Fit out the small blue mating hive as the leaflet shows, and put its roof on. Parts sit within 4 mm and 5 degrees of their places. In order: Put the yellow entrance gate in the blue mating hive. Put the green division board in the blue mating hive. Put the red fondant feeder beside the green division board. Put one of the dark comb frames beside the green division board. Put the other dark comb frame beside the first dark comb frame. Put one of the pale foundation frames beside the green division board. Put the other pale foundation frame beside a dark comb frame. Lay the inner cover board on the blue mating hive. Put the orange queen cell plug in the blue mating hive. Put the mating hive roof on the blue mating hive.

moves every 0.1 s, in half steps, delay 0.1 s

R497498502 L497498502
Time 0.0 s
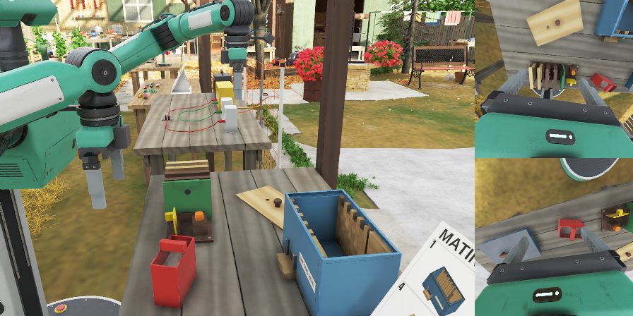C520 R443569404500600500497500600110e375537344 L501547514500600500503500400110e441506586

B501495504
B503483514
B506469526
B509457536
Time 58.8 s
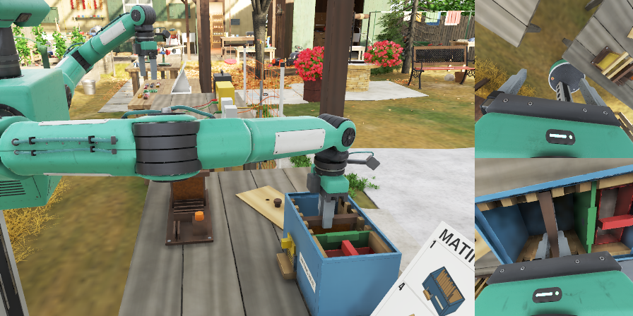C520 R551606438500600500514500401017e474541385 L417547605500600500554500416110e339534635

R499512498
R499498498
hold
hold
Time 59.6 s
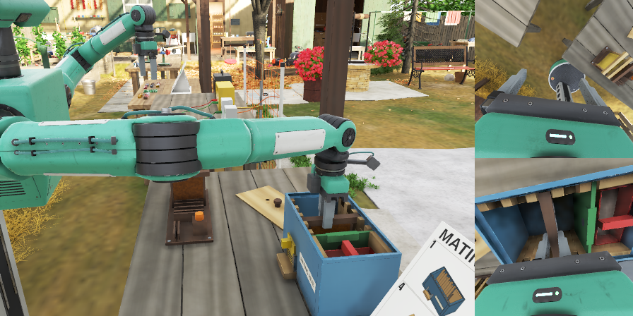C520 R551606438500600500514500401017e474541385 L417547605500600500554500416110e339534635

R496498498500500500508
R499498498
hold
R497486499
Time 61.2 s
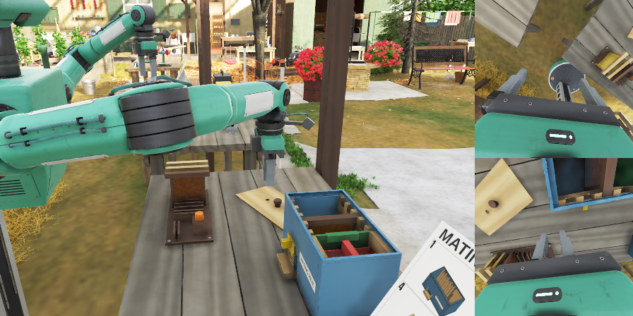C520 R518592466500600500514500401025e472530384 L417547605500600500554500416110e339534635

R418500567
R418502567
R420502566
R420500566500500500504
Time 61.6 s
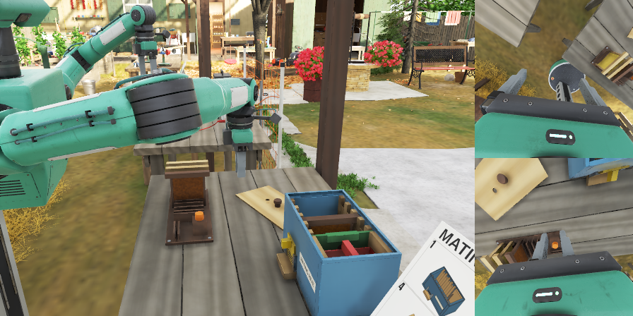C520 R500593481500600499514499401025e473528391 L417547605500600500554500416110e339534635

R420500566
R418500567503500501505
R418500567e505488562
R420500566
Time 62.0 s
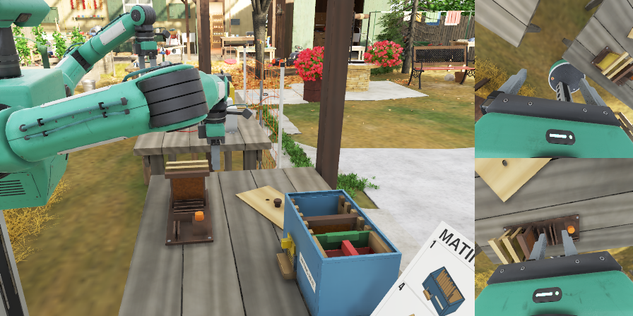C520 R483593496500600500514500401033e475526402 L417547605500600500554500416110e339534635

R420500566500500500500
R419502564
R423504562
R438512549
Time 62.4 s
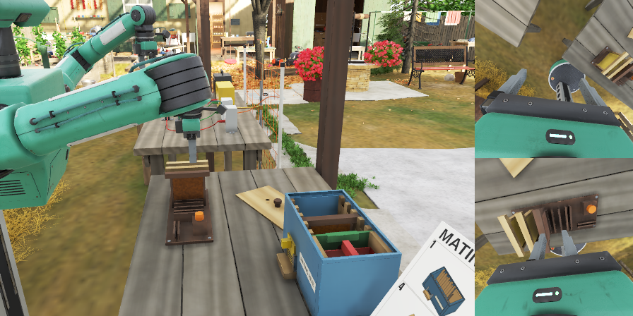C520 R465594510500600500514499401033e475523417 L417547605500600500554500416110e339534635

R461526529
R483528510
R494514501
hold
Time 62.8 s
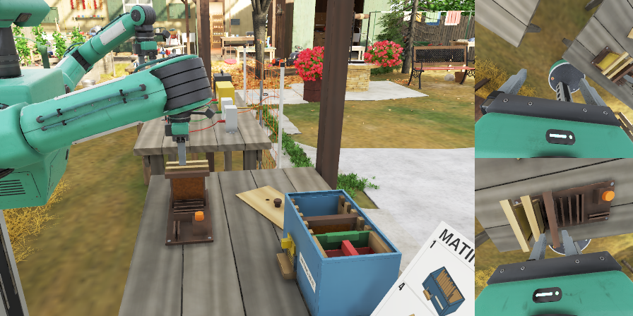C520 R458599516500600500514500401033e474524426 L417547605500600500554500416110e339534635

hold
hold
R499516498
R500534496
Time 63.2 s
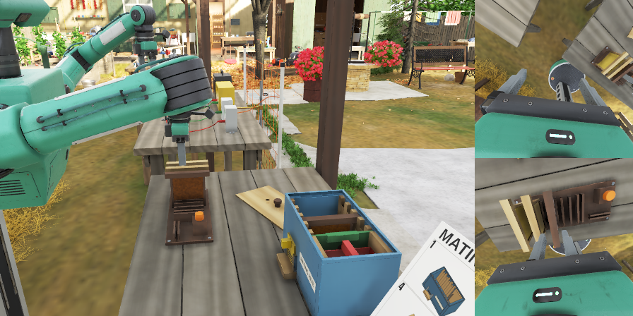C520 R458600517500600500514500401033e475526427 L417547605500600500554500416110e339534635

R500540496
R499536498
R497534499
R498530497
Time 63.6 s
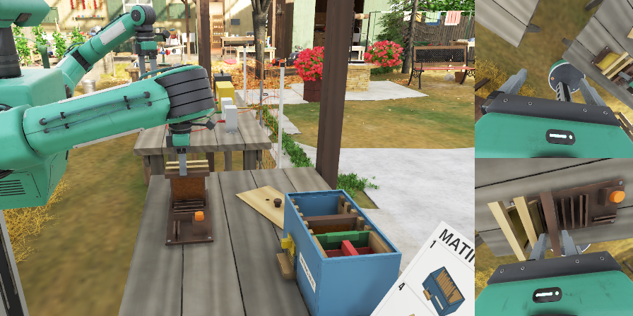C520 R458609517500600500514500401033e476530428 L417547605500600500554500416110e339534635

R498518497
hold
hold
R497498499500502500467
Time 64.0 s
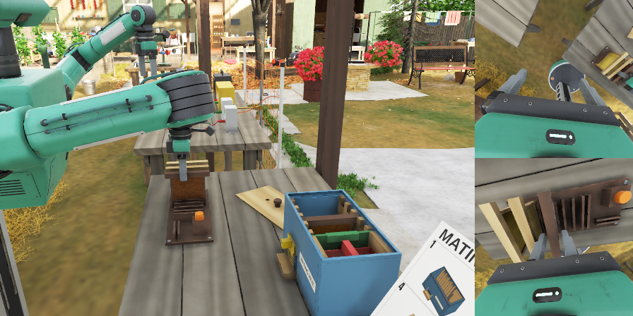C520 R458611516500600500514500401033e476532428 L417547605500600500554500416110e339534635

hold
hold
hold
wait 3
R500472496502498499500
